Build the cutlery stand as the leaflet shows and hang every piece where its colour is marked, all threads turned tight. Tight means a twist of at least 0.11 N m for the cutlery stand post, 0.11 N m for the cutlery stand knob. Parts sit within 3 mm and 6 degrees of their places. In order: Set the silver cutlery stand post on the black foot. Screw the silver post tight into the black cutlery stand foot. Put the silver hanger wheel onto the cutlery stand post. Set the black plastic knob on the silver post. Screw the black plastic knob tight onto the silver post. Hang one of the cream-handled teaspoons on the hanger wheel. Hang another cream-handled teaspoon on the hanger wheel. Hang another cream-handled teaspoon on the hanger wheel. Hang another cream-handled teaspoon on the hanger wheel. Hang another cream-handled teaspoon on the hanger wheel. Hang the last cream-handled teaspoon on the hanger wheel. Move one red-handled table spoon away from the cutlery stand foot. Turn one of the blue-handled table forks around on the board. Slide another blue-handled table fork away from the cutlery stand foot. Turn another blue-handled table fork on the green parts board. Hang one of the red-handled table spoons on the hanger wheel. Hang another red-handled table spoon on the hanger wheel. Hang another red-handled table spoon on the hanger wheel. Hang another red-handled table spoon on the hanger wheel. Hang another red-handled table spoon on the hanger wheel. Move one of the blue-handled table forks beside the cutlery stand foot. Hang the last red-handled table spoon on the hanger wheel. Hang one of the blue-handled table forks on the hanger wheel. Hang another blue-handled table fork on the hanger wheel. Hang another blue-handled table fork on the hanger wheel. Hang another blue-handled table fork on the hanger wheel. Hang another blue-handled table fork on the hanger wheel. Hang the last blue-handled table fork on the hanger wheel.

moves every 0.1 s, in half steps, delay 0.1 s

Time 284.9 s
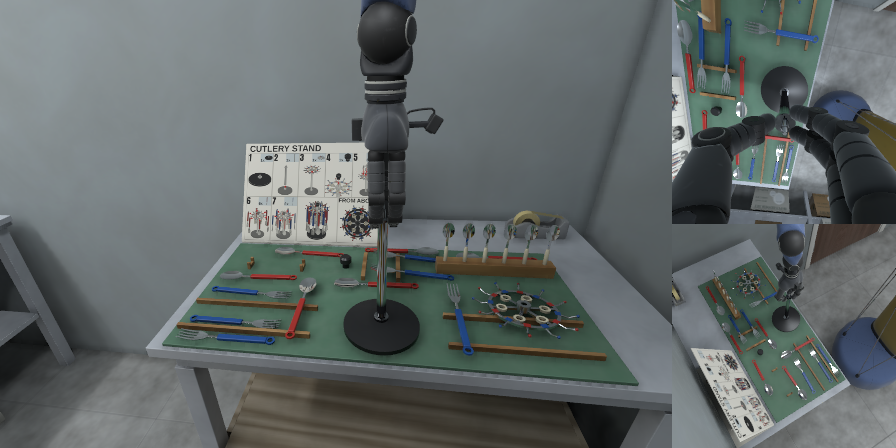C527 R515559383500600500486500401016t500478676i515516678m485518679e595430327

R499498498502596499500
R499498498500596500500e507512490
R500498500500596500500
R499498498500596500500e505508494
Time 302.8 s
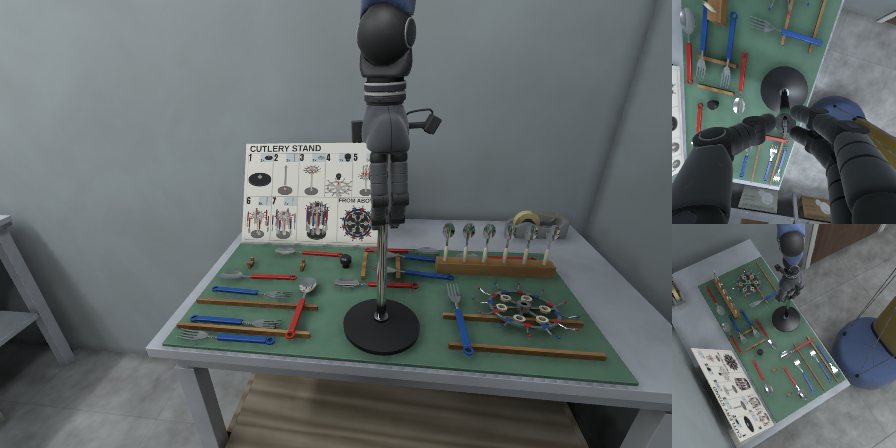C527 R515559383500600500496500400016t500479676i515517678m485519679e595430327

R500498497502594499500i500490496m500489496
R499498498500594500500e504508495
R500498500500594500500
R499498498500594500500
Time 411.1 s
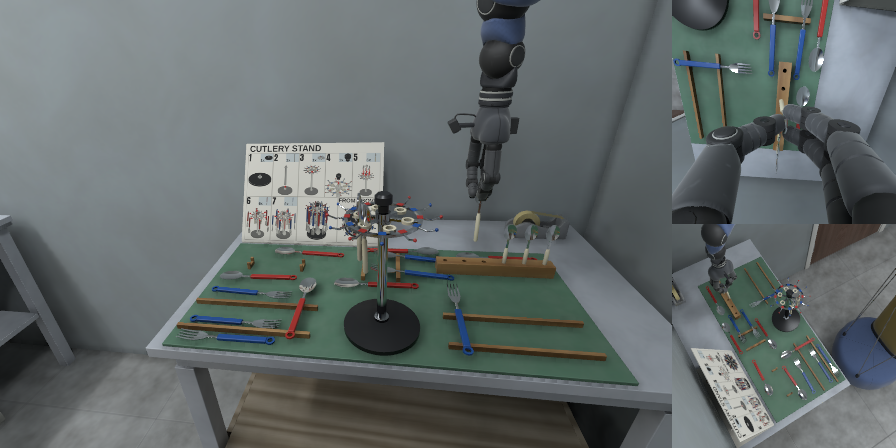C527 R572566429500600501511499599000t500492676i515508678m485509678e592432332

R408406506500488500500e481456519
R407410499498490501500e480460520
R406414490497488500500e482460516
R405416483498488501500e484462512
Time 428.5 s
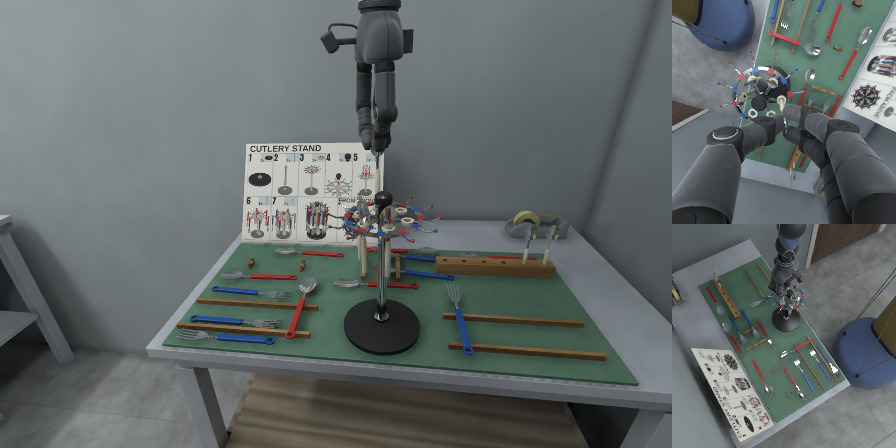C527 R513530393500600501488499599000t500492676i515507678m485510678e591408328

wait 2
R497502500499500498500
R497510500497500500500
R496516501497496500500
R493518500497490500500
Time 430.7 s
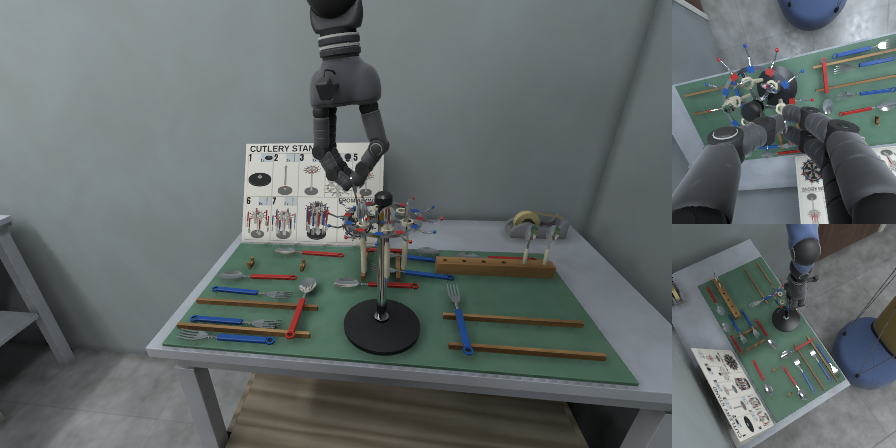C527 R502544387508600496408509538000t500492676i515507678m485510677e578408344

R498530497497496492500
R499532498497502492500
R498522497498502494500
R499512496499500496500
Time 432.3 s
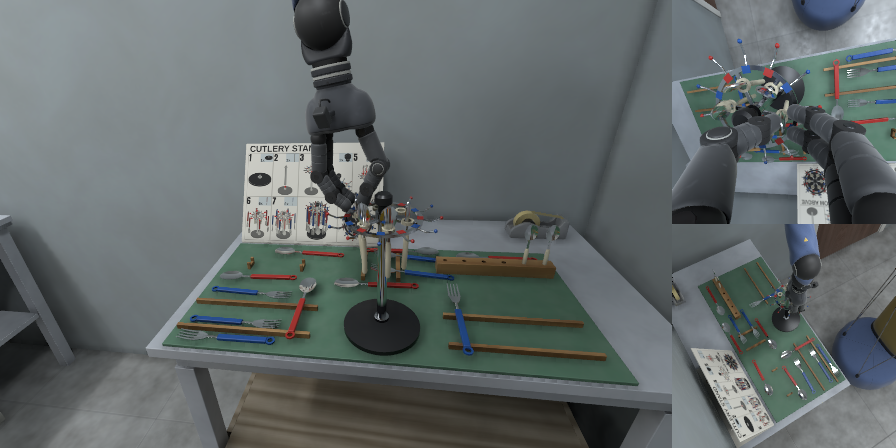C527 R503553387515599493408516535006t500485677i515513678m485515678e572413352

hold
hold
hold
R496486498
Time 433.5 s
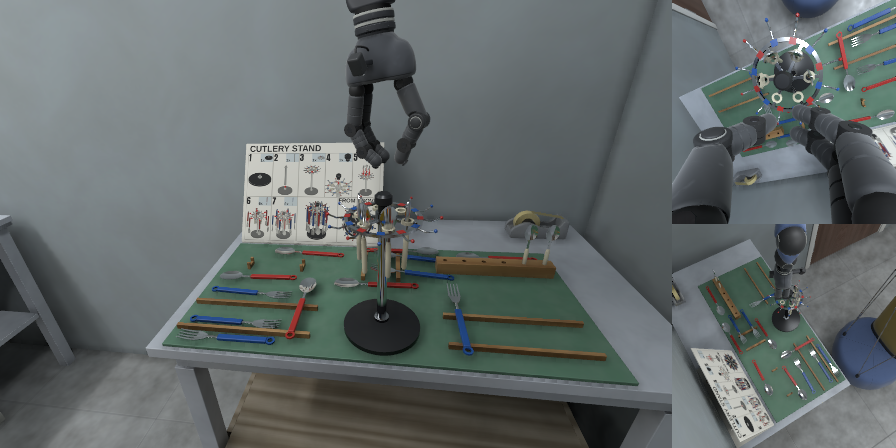C527 R521536394512599495419513558017t500479677i515519678m485519678e583404338

R622498544507542502500e544522445
R618512542506542501500e537526455
R618524542507542500500e531534465
R617536540507542500500e527540473
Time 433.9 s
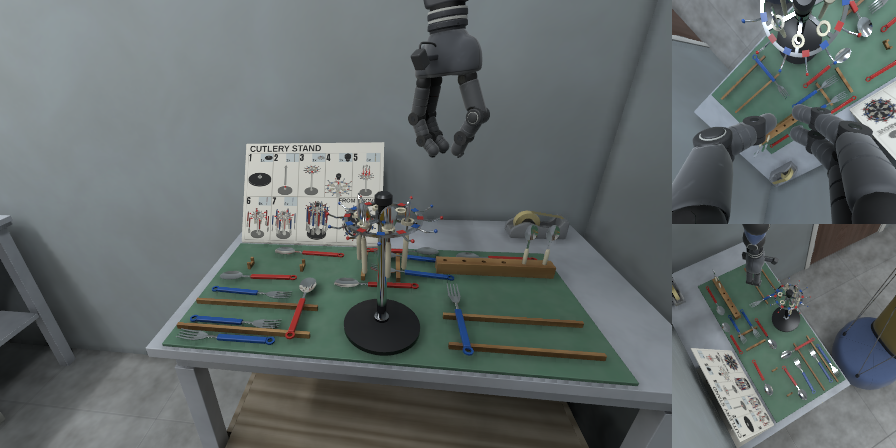C527 R548537404508600495441509581018t500479677i515519678m485519678e593408325

R613548538507542500500e521544482
R610560538507542502500e514550495
R605568537507542502500e508550501
R601576535506542501500
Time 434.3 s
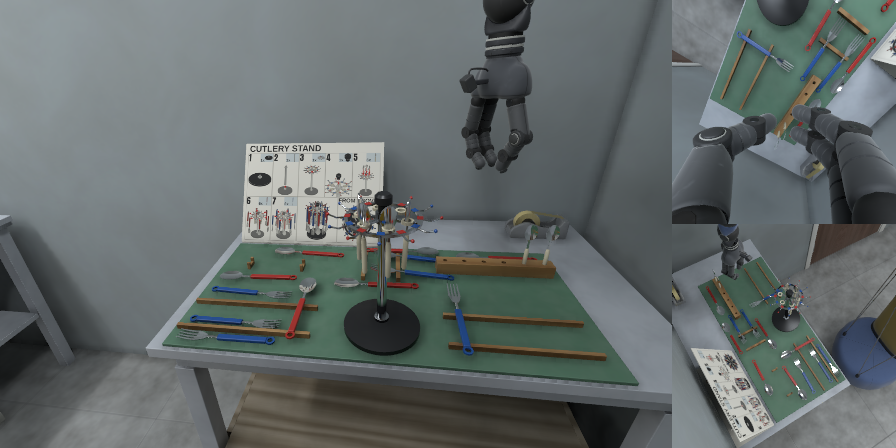C527 R574549413504600496470505595018t500479677i515519678m485519678e597416321

R594580533506542501500
R585586531506540501500
R577588527506538501500
R558582522506530501500
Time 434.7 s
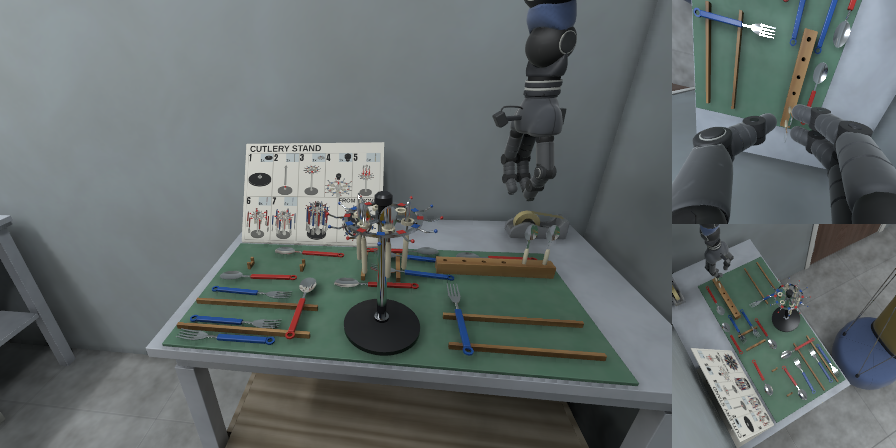C527 R594567420501600497500503600018t500479677i515519678m485519678e597429324

R542574513504522499500
R520552507504512499500e494558515
R502530503e496542508
R496512498e496520508
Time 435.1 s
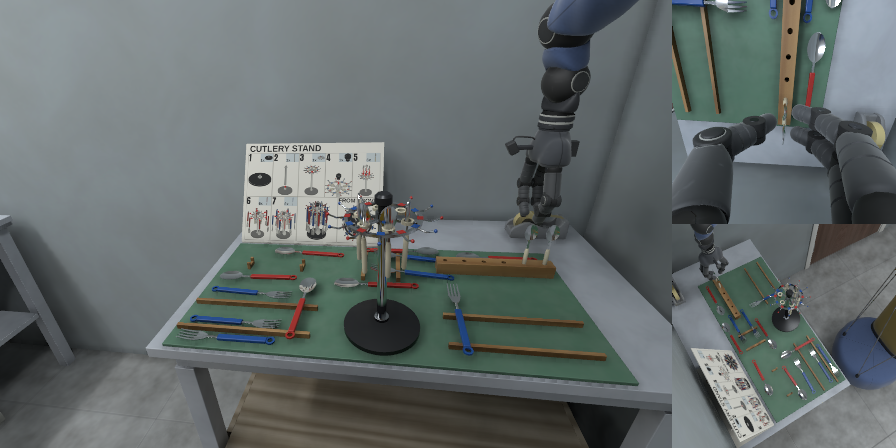C527 R603581423499600499515501599018t500479677i515519678m485519678e595441328

hold
hold
hold
R497506500
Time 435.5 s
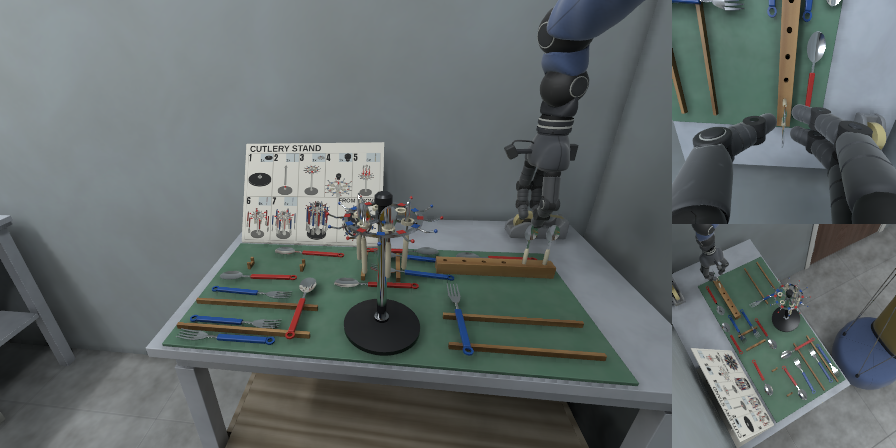C527 R603582423500600500514500599018t500479677i515519678m485519678e595442327

R498514501
R498524501
R497528500
R498524497
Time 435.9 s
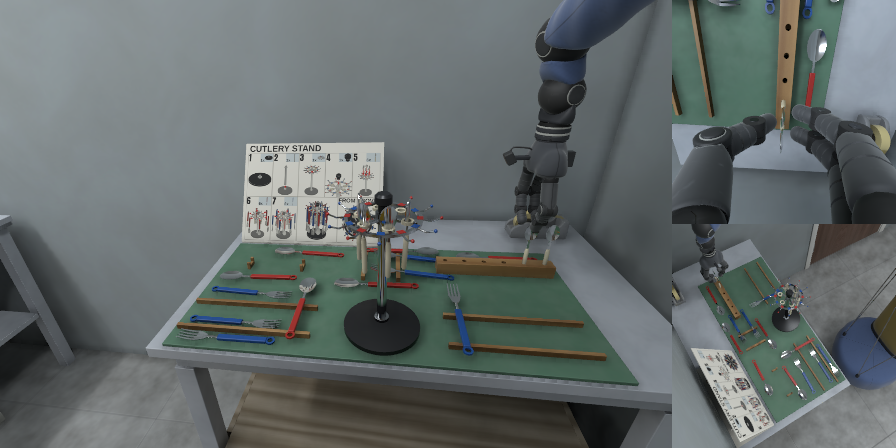C527 R603587424500600500514500599018t500479677i515519678m485519678e594444329

R499514498502502499500
R498506497
hold
R498496497
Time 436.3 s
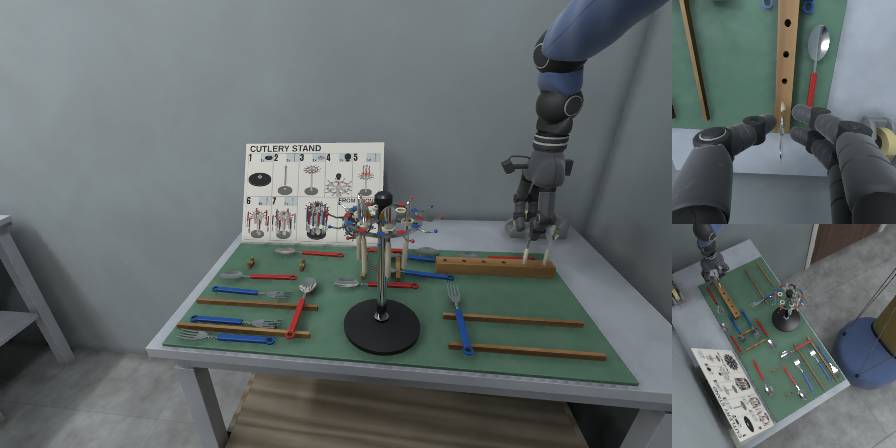C527 R603590424500600500515500599018t500479677i515519678m485519678e594447330

Rt500505500i500495500m500497500
Rm500496500
Rt500505500i500494500m500496500
Rt500505500i500494500m500496500
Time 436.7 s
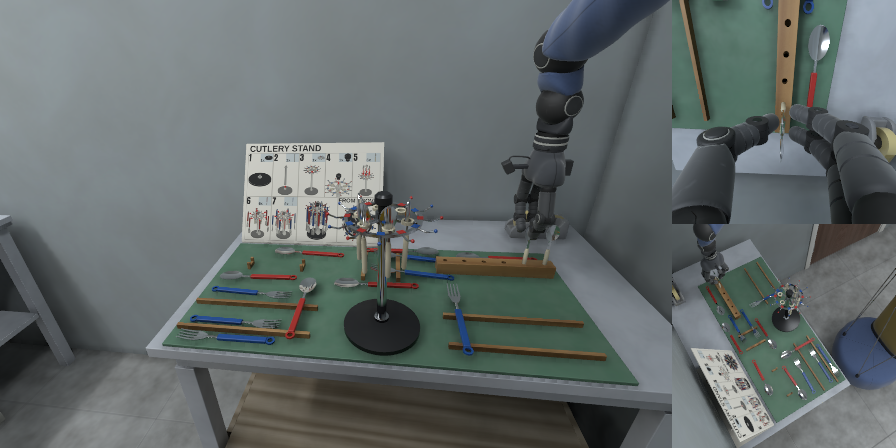C527 R603590424500600500515500599010t500483677i515516678m485517678e594447329

Rt500505500i500494500m500496500
Rt500505500i500494500m500496501
Rt500505500i500495500m500496501
Rt500504500m500495500
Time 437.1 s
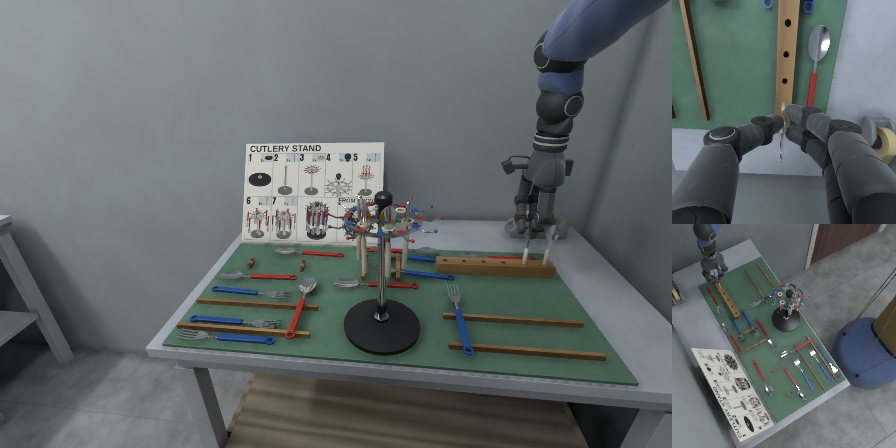C527 R603590424500600500515500599000t500489677i515509679m485512678e594447329

Rt500502499i500498499m500498499
Rt500507496i500494497m500495497
Rt500512494i500490495m500492496
Rt500513494i500489495m500491496
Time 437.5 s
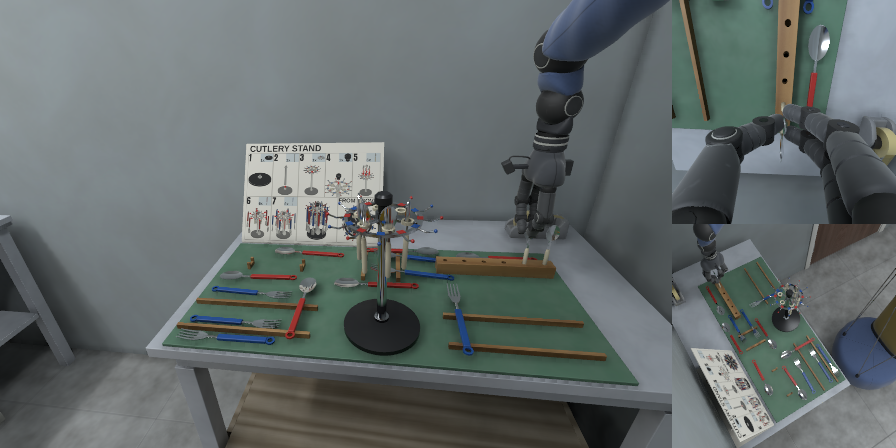C527 R603590424500600500515500599000t500491676i515508678m485510678e594447329

R499494498m500491496
R499486498i500489495
R498474497
R496458498
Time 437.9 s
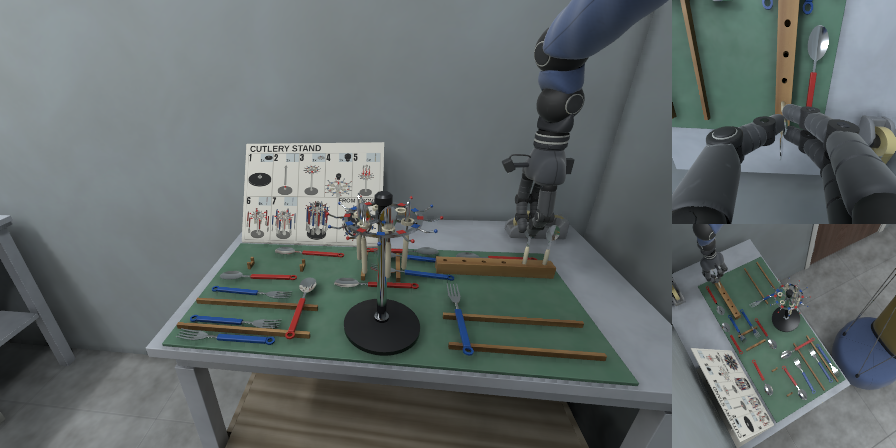C527 R603589424500600500515500599000t500491676i515507678m485510678e594447329

R497448500e500480503
R497452500e498480504
R496468498
R499484498
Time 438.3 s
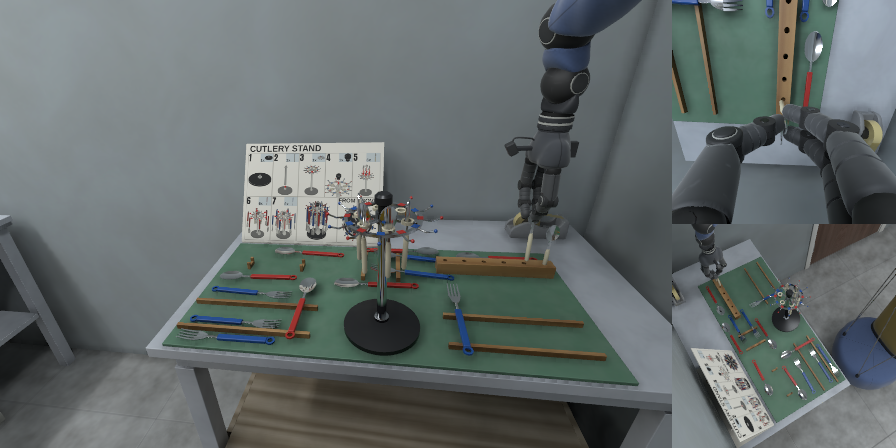C527 R603580424500600501515499599000t500491676i515507678m485510677e596441327

R499494498
hold
hold
R489478496500498500500
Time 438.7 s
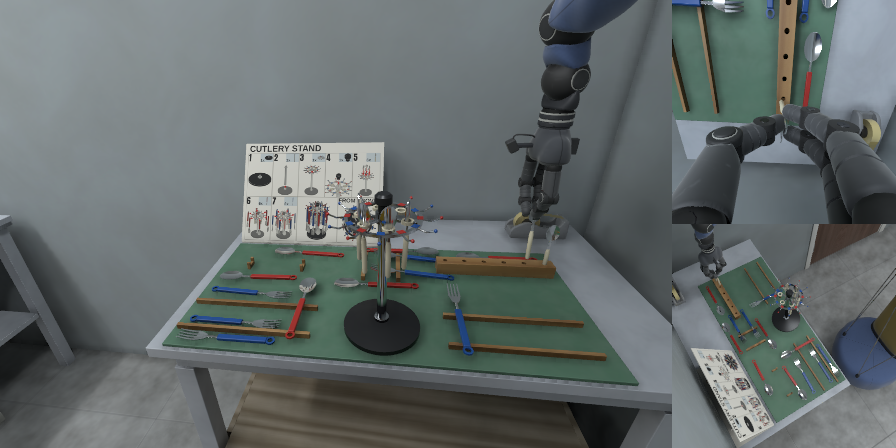C527 R603579424500600500515500599000t500491676i515507678m485510677e596441327

R481458491
R466432488500494500500
R451412481500492500500e510458480
R435398479498490501500e512452476
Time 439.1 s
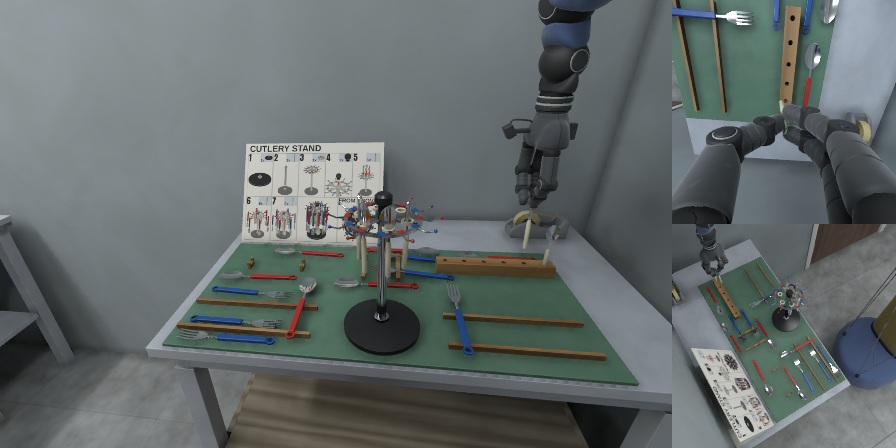C527 R598569422500600501512499599000t500491676i515507678m485510677e598437323

R424390474498488501500e509452478
R415390473498488504500e507454480
R412400468498488504500e506462481
R407402469497488502500e502462486
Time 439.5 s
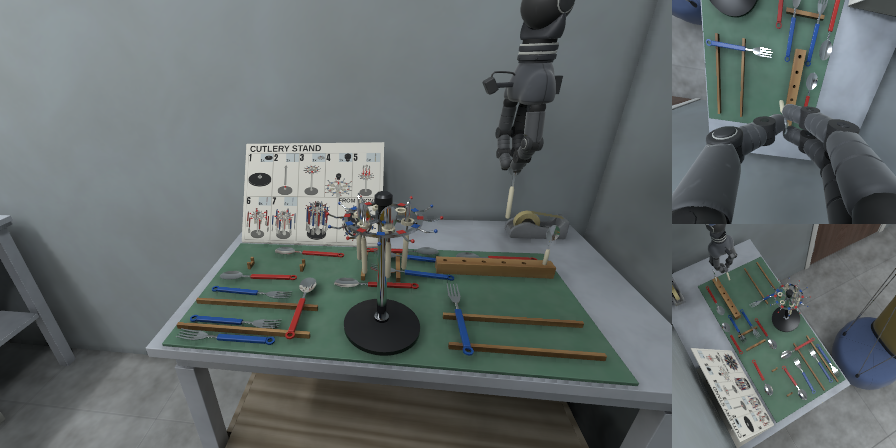C527 R582547417499600501503499600000t500491676i515507678m485510677e601425316

R403406467497488502500e498466494
R398412466497488502500e496468498
R394422464497488502500e494468502
R385432463500488503500e490472507
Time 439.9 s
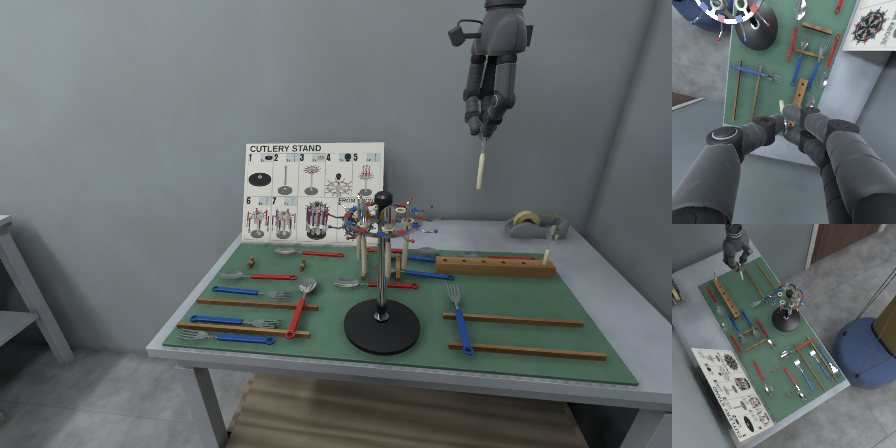C527 R561528410498600501494499600000t500491676i515507678m485510677e602417312

R380442459500488503500e490476510
R376456457498488504500e485482521
R373472457497488502500e479480533
R377492459497488502500e471466539
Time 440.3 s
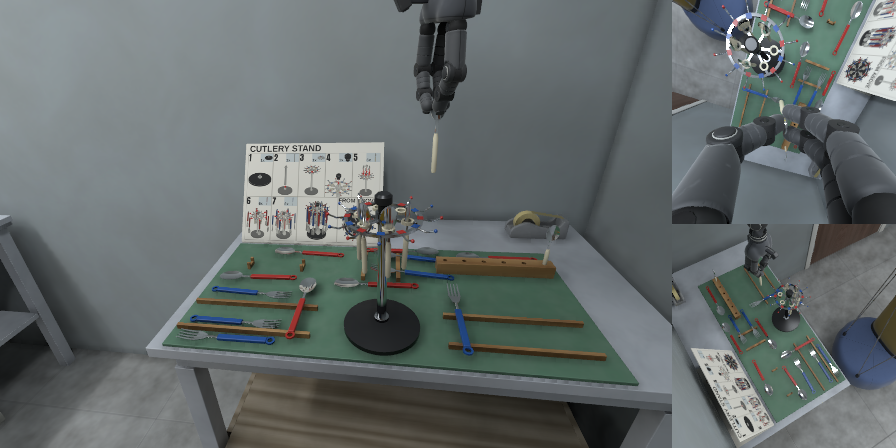C527 R536517401497600502485498599000t500491676i515507678m485510677e600411313

R388510463498488504500e471474539
R414526471500492503500e483498530
R441538477500494503500
R470534487
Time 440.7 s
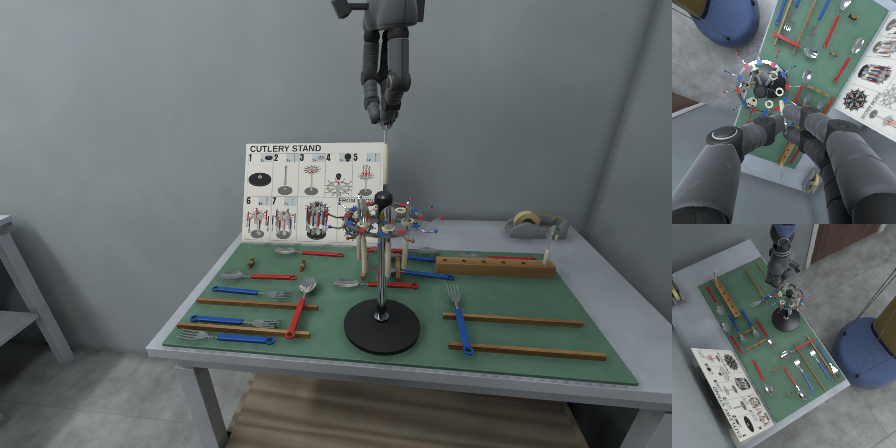C527 R515521394497600501478498598000t500491676i515507678m485510677e594405322

R489522496
R496510498
hold
Rt500512494i500488495m500492497
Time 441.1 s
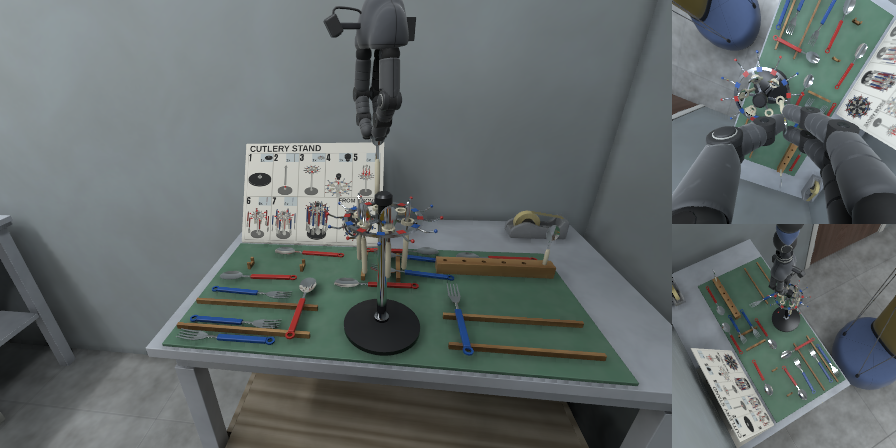C527 R513526394496600501477499597000t500491676i515507678m485510677e593408325

hold
hold
R499500498500502500500
R499502498499504498500
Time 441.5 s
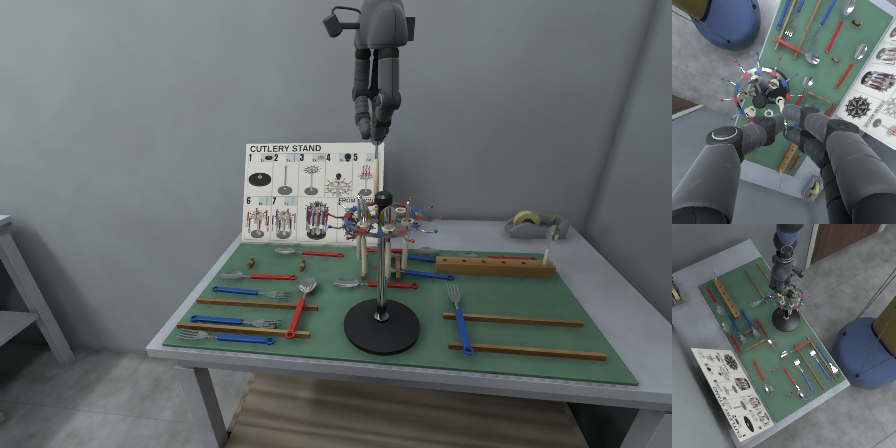C527 R513525394496600501477498597000t500491676i515507678m485510678e593409325

R499504498499506498500
R499504498499506498500
R498504497
R496504498
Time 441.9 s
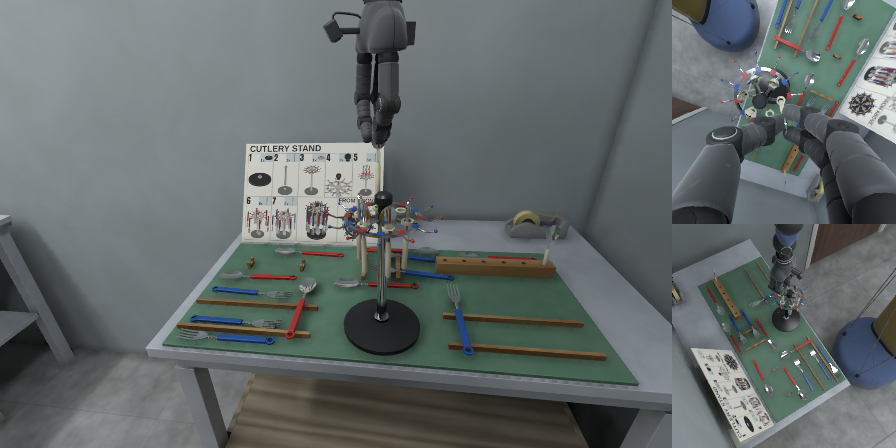C527 R513527394497600500481500598000t500491676i515507678m485510678e593409326

R496506498
R498506497
R498508497
R498506497
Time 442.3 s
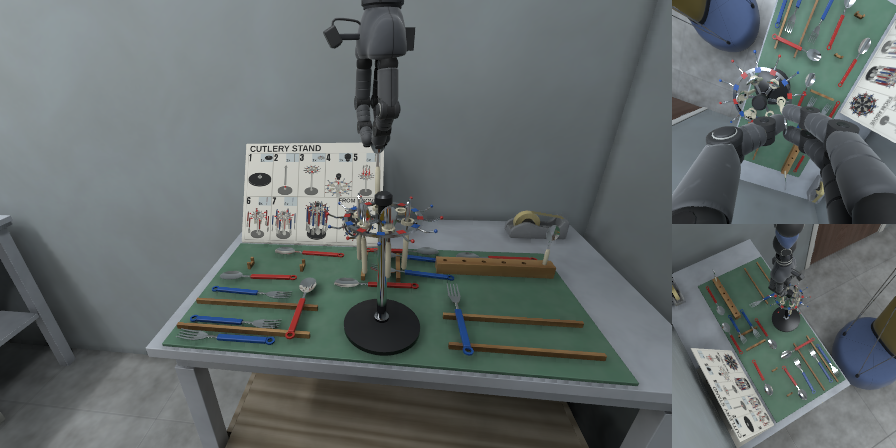C527 R513529394497600500481500598000t500491676i515507678m485510678e593410326

hold
R497500500
hold
hold
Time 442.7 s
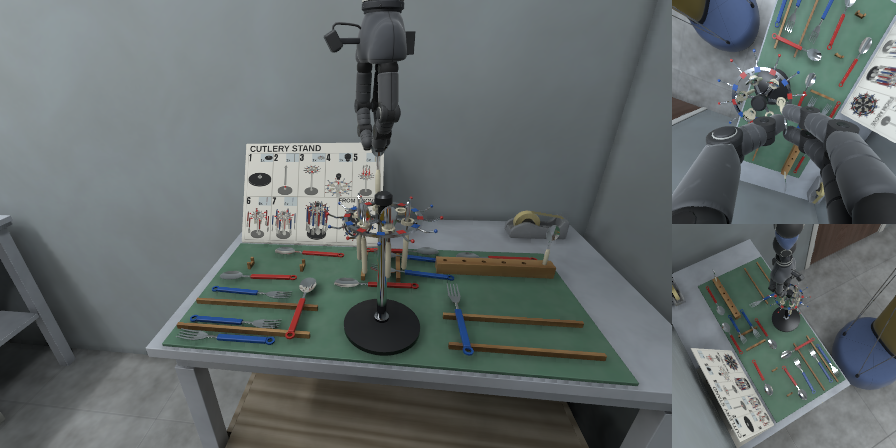C527 R513530394497600500481500598000t500491676i515507678m485510678e593411326

R496502498
R496508498497500500500
R494516499496494501500e491506514
R491518502497488500500
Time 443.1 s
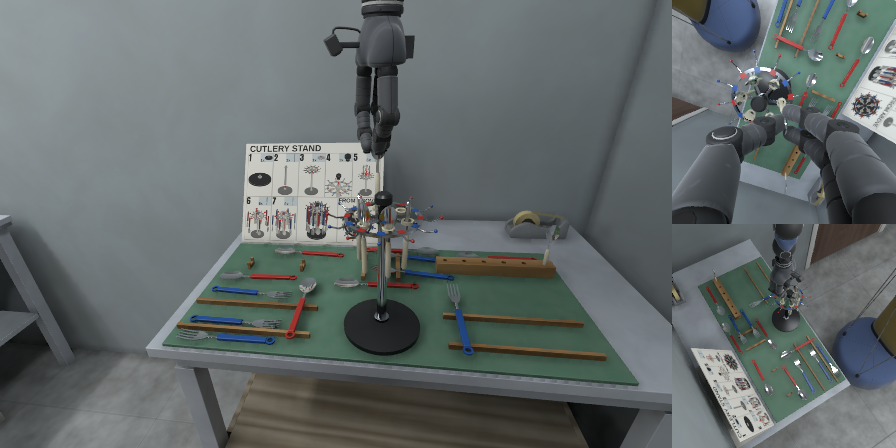C527 R513532394497600498481501598000t500491676i515507678m485510678e592412327

R487516500497480500500
R485514496496472498500
R484512495497466500500
R481510494497462500500
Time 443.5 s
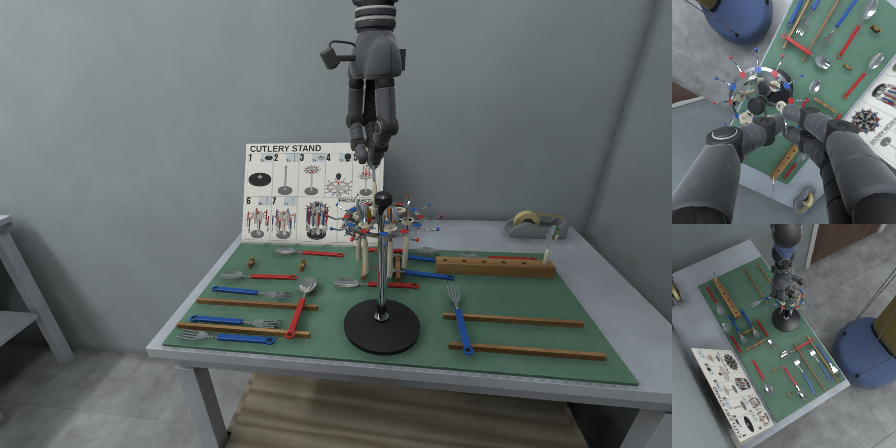C527 R511536394498600495464504593000t500491676i515507678m485510677e589412332

R481508491499460498500e481496521
R480508490499458498500e481492521
R479508488499458498500
R480508487497458500500
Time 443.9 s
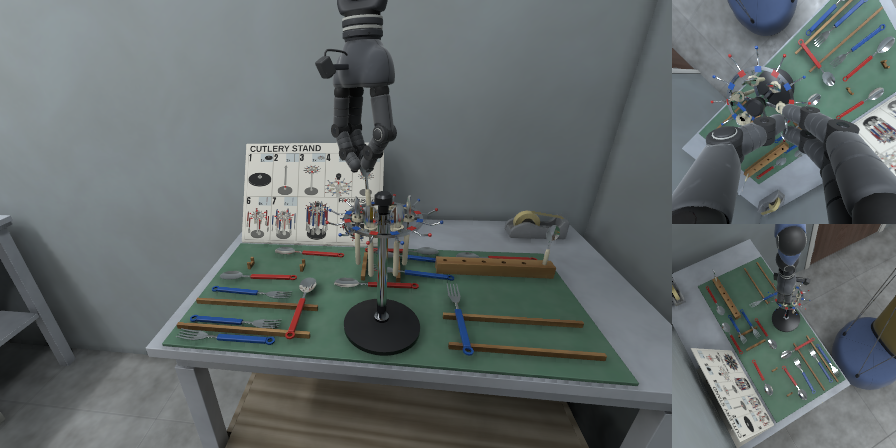C527 R507539392500600493437505578000t500491676i515507678m485510677e585411337

R482508486497458500500
R485508486499460498500i500487494m500493498
R486510485499460498500e486498515
R485510484498460497500e485494516
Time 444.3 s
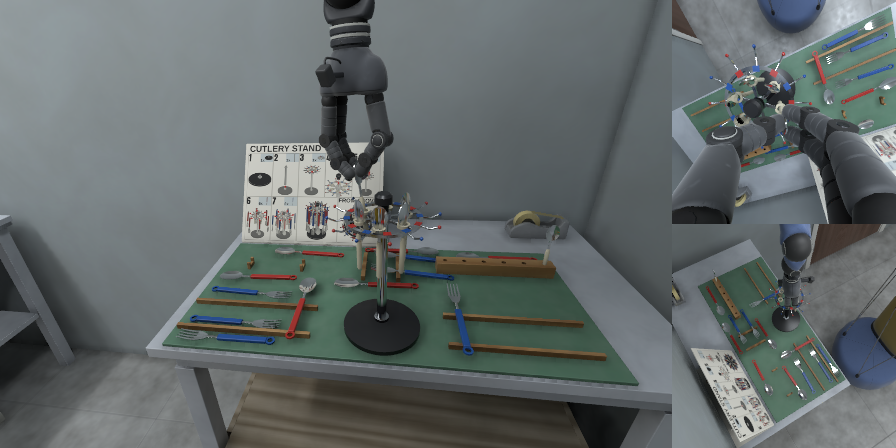C527 R504541390503600493416507554000t500491676i515507678m485510678e582411341

R486510485498464497500e485498516
R489512486498470497500
R492518489499478496500
R494526492498488494500
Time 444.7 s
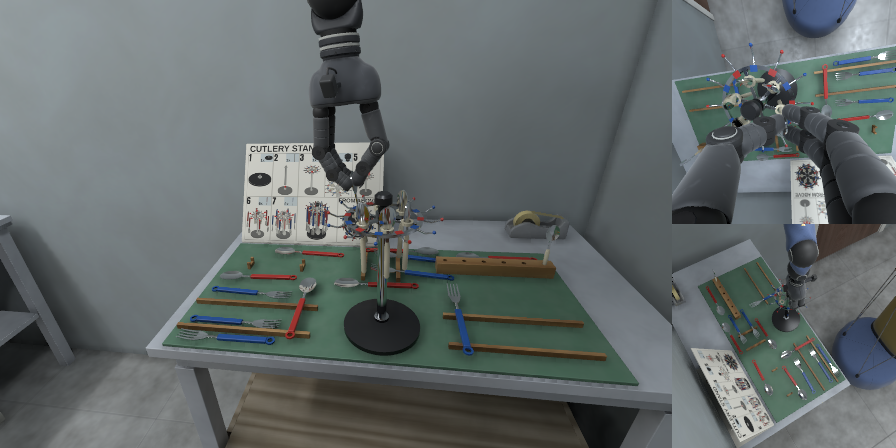C527 R502544387508599492406510531000t500491676i515507678m485510678e578410345

R498532497496496491500
R500530500496502491500
R499522498498502494500
R499512496499500496500
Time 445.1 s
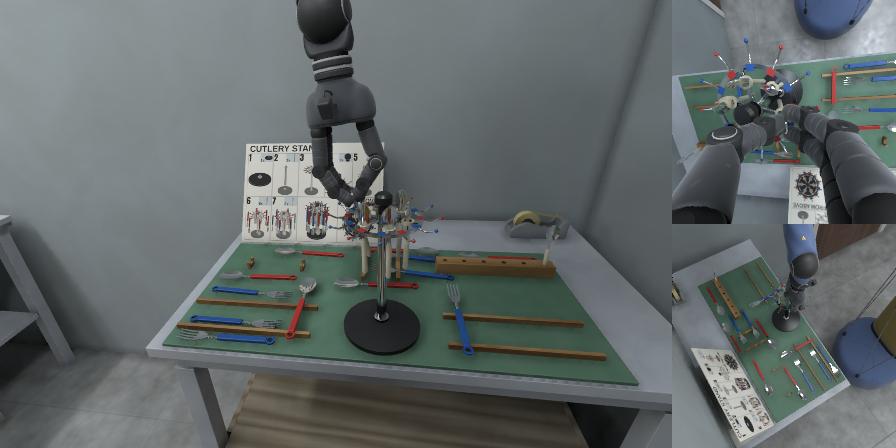C527 R503551387513599490406516529000t500491676i515507678m485510678e573413351

R499504496
Rt500509496i500491496m500494498
Rt500503499i500497499m500498500
Rt500499500i500501500m500501500
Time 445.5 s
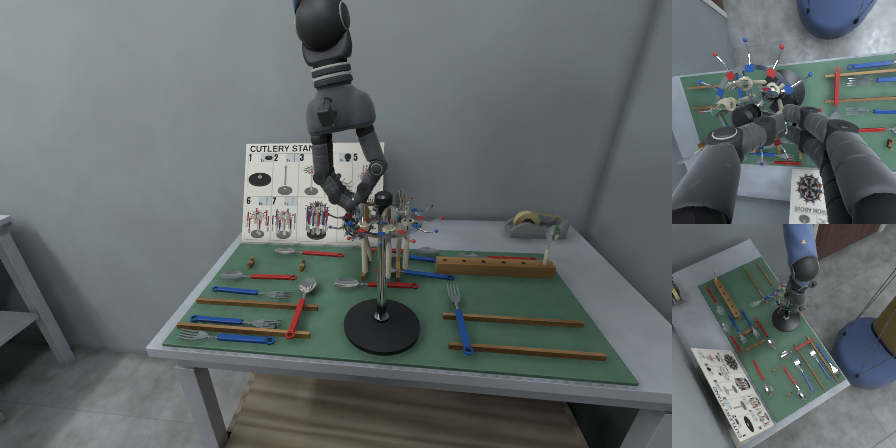C527 R503553386515598490406517528000t500491676i515507678m485510678e572414352

Rt500498500i500502500m500502500
Rt500497500i500503500m500503500
Rt500496500i500504500m500504500
Rt500496500i500506500
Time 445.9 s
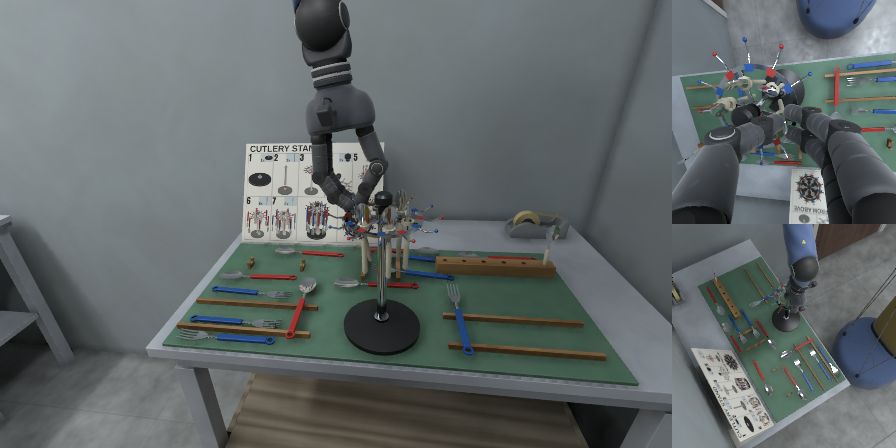C527 R503553387515598490406517528000t500488676i515510678m485513679e572414352

Ri500504500
hold
Rt500499500
hold
